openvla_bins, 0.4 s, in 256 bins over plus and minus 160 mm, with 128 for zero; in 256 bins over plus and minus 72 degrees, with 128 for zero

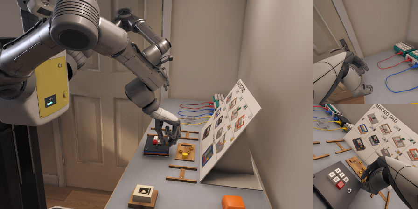R 37 140 947, -3 95 30, 99 -2 15, 6, tips 17 40 134, 26 64 136, 6 61 135, -11 46 60. L 52 -102 1388, 30 89 35, -3 37 -93, 45, tips 14 -20 134, 26 -81 135, 7 -82 135, -11 -43 71. Base. Camera 481, 2 -95 -30

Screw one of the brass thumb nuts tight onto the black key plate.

130 140 129 128 127 128 0 128 128 128 128 128 128 128 128 128 128 128 128 128 128 128 128 128 128 111 128 128 128 128 128 128 128 128 128 128 128 128 128 128 128
